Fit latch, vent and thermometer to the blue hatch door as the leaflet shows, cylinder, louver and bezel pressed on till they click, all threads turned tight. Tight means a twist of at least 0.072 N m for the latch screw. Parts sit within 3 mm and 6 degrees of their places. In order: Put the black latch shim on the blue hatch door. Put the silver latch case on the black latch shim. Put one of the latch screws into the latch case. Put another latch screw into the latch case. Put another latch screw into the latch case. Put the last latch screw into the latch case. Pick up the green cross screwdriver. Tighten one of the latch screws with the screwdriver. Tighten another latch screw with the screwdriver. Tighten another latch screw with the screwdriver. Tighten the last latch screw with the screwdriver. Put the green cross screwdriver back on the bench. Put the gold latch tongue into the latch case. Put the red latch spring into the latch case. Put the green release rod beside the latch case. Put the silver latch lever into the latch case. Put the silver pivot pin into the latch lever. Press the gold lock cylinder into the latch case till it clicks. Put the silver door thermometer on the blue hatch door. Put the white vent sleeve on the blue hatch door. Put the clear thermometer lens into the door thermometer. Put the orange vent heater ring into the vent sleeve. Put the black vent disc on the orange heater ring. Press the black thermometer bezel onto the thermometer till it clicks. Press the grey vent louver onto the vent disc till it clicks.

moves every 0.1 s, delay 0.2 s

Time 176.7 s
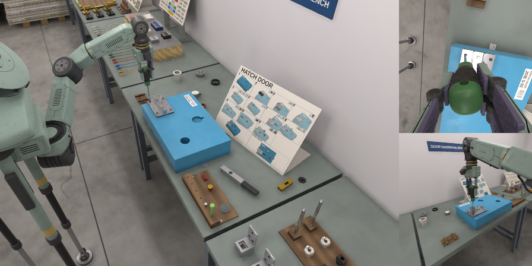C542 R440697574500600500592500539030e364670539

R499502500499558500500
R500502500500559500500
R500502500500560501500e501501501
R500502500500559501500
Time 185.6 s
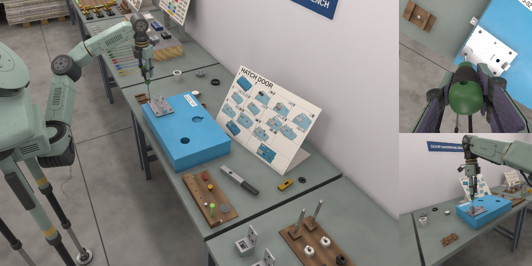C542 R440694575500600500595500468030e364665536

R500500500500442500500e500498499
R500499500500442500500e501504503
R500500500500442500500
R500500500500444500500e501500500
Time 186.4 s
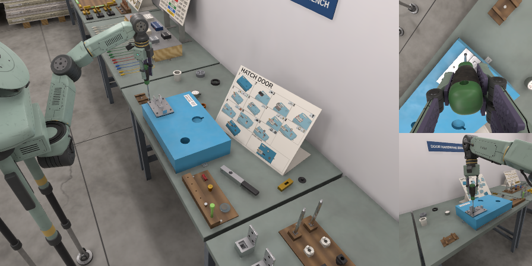C542 R440694574500600500535500594030e364666536

hold
R500505500
R500509500500504500500
R500507501499524500500
R500502500499547500500
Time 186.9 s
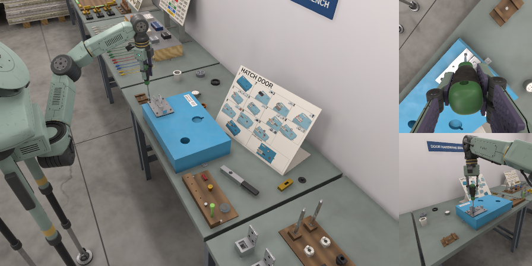C542 R440696574500600500536500593030e364666537

R500501500500558500500
R499501500500560500500
R499501500500559500500
R499501500500559500500
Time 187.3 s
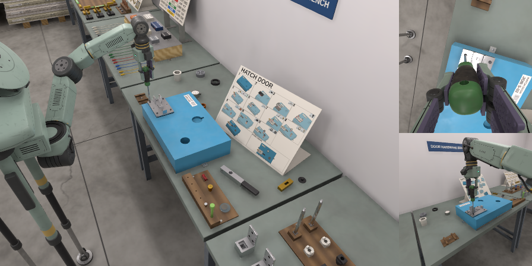C542 R440697575500600500587500550030e364670539

R500501500500560500500
R500501501500560500500
R500501501500558501500e502502501
R500501501500559500500
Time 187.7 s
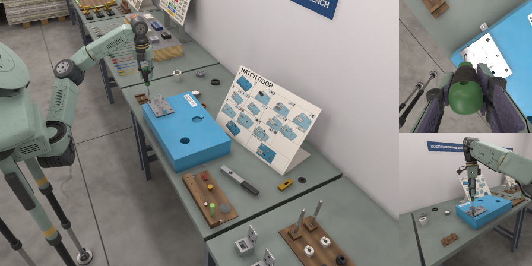C542 R440697575501600500593500462030e365674541

R500501500500558500500
R500501500500559500500e500497499
R500501500500559500500
R500501500500560500500
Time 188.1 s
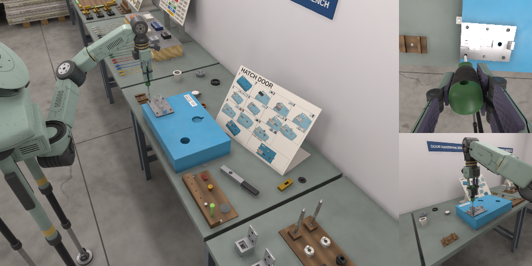C542 R440697575501600500529500404030e365674541

R501501500501558501500e502500500
R501501500500559501500e500495497
R500501500500559500500
R500501500500559500500e500503501
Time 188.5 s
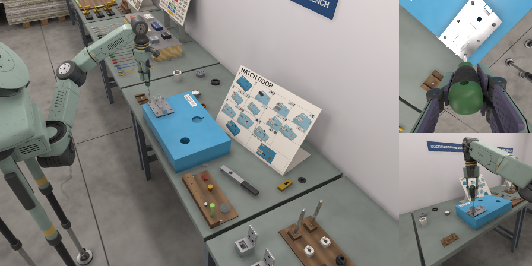C542 R440697575500600500452500412030e365675541

R500501500500558500500e500497499
R500501500500559500500
R500501500500559500500
R501501500500555500500e501501500
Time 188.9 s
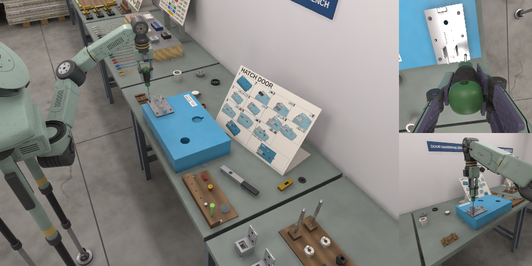C542 R440697575500600500402500482030e365674541

R500496500500533500500
R500492500500507500500e500489495
R500493500500477500500e499487494
R500496500500453500500
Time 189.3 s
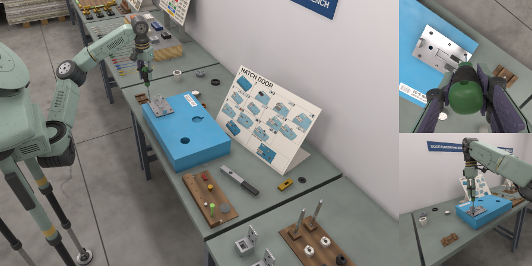C542 R440696575500600499415500553030e366673540

R500499500500443500500
R500500500500442500500
R500499500500442500500e499495497
R500499500500442500500
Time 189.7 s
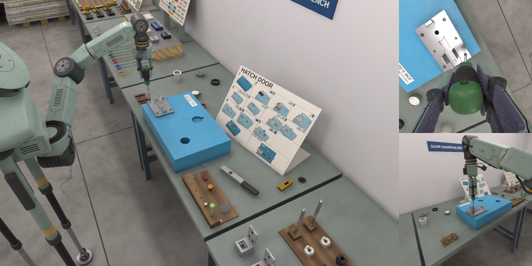C542 R440695575500600500401500486030e365669538

R500500500500442500500
R500500500500442500500
R500499500500441500500e500498499
R500500501500441500500
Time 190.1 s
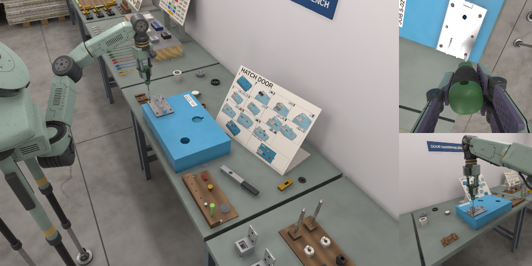C542 R440695575500600500448500415030e365666536

R500500501500441500500e500501501
R499499500500440500500
R499500499500442500500e499501501
R499500499500441500500e500504502
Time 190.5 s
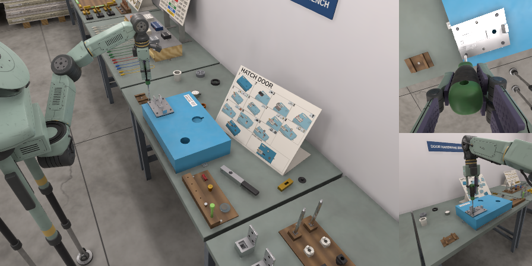C542 R440695575500600500535500406030e364665536

R500500500500440500500
R500500500499440500500e501500500
R500499500500441500500
R500500500500442500500e500498500
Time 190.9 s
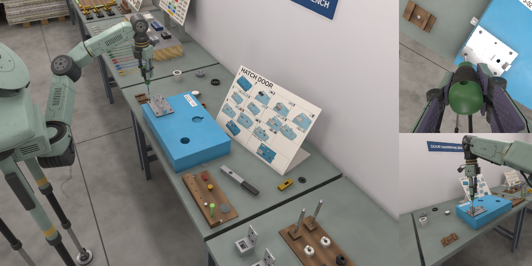C542 R440695575500600500595500469030e364666536

R500499499500441500500e499502501
R500500499500441500500e500503502
R500500500499440500500
R500500500499445500500e502502501
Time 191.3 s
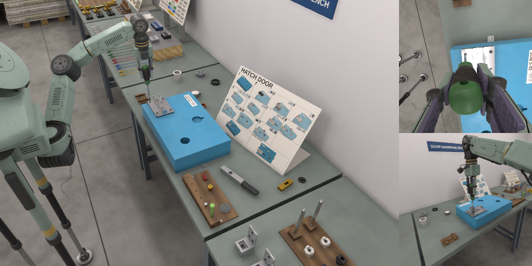C542 R440695575501600500590499544030e364666536

R500499500500467500500
R500500500500489500500
hold
hold
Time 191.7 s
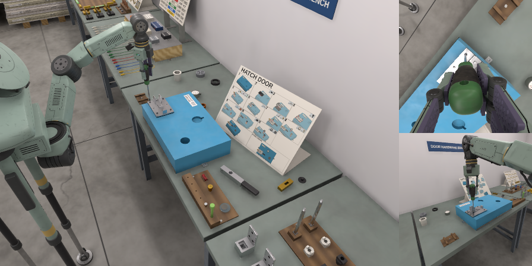C542 R440695575500600500535500594030e364666536

R501505500
R501509500501504501500
R500507500501525501500
R500503500500547500500
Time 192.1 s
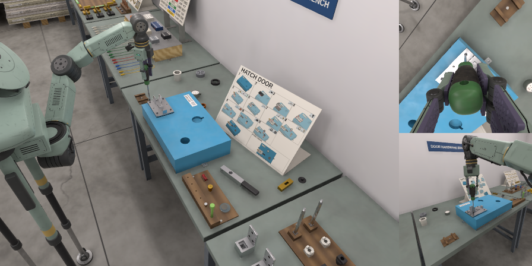C542 R440695574500600500535500594030e364666537

R500501500500556500500
R499502500499559500500e501514508
R499501500499560500500
R499501501499560500500
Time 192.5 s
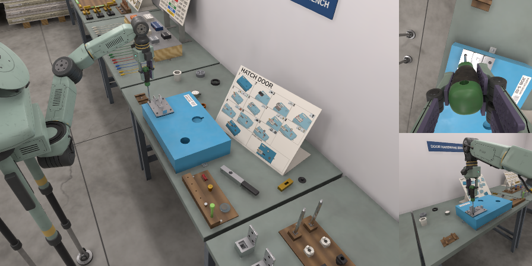C542 R440697574500600501587500550030e364671539

R500501500500559501500
R500501500500558501500e502503501
R500502501500560501500e500499499
R499502501500559501500
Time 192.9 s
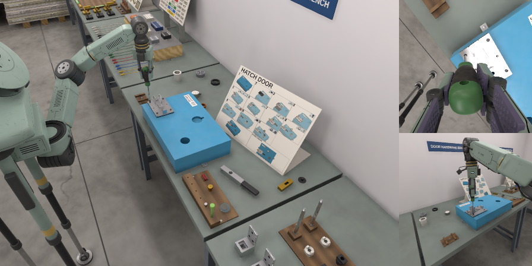C542 R440697574500600501593500462030e365674541

R500502501500558501500
R500501501500558501500e501498499
R500502501500558501500
R500502501501560500500
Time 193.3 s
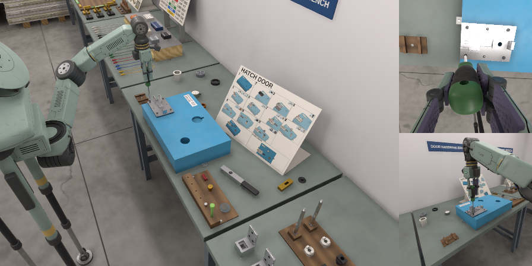C542 R440697575500600500529500404030e365675541

R500502501501560501500e499497498
R500501501501558501500
R500502500501558500500
R501502500500559500500e500499500
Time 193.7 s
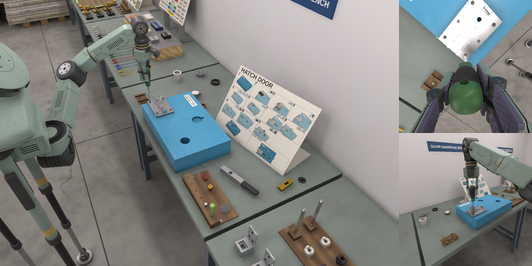C542 R440697575500600500443500418030e365674541

R501502500500558501500e499495498
R500502500500559500500
R500502500500559500500
R500501500500555500500e499497498
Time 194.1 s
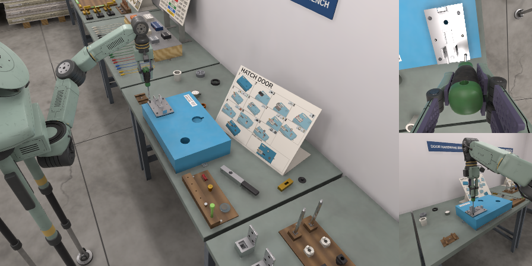C542 R440697575500600500400500493030e365675541

R500497500500533500500
R500492500500507500500
R501492500501477501500
R500496500501453500500
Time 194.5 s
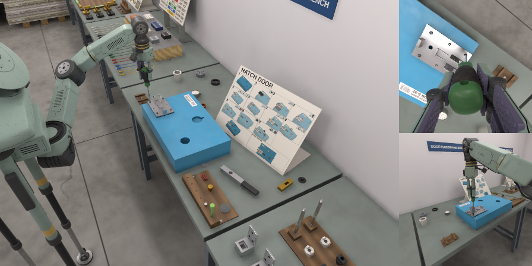C542 R440697575500600500415501553030e365674540

R500499500500443500500
R500500500500442500500
R500500501500441500500
R500499500500442499500
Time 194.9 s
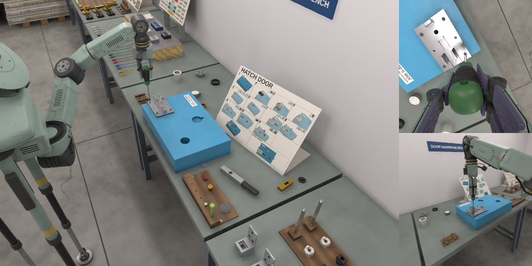C542 R440695575499600500401500487030e366669538

R500499500500442499500
R500500500500440500500
R499500500500442500500e499499500
R499500500501441500500
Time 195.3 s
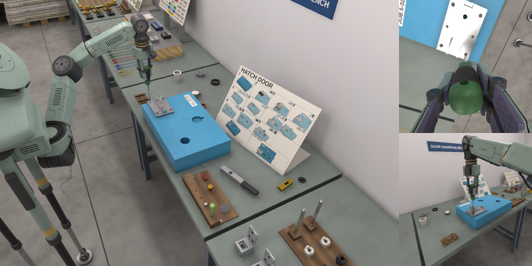C542 R440695575500600500448500414030e365665536

R500500500500442500500e499497498
R500499500500441500500e500502501
R500499500500442500500
R500500500500442500500e500502501
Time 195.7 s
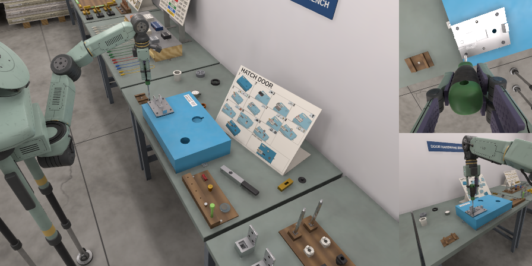C542 R440695575500600500535500406030e365666536

R499500500500441500500
R500500500500441500500e499502500
R500499500501441500500e500503501
R500500500500442500500
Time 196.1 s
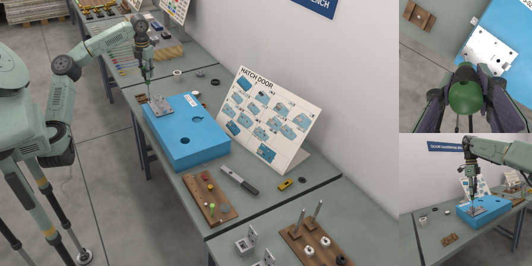C542 R440695575500600500595500468030e364666536

R500500499500441500500e499496498
R500499499500440500500e500503502
R500500500500441500500
R500501501500445500500e500500499
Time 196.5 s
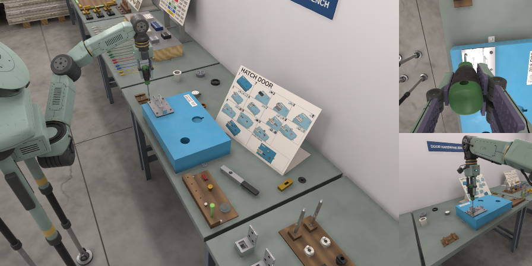C542 R440695575500600500584500554030e364666536

R500499500500467500500
R500499499500489500500
R500500500500498500500
R500500500
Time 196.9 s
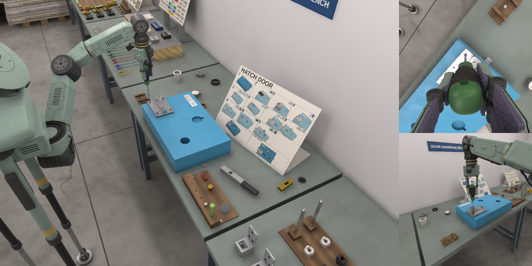C542 R440695575500600500536500593030e364665536

hold
R500500500
R501502500
R501505500
R500507500500503500500
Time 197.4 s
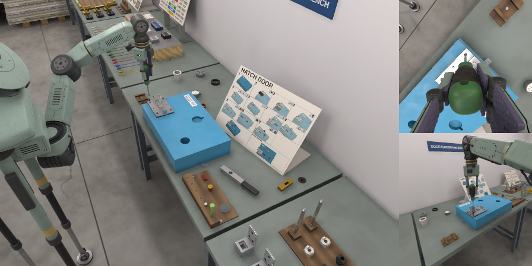C542 R440695575500600500535500594030e364666536

R499505500500519499500
R500502500500538499500
R500501500500547500500
R500501500500547500500
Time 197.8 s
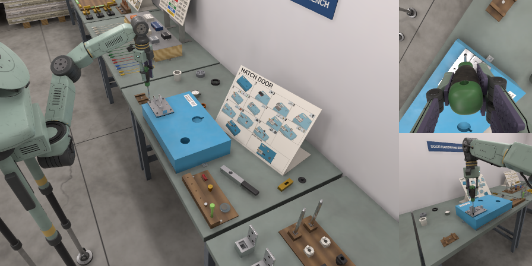C542 R440697575500600500561500579030e364668537

R499501500500547500500
R499501500500548500500
R499501500500547500500
R500501500500544500500
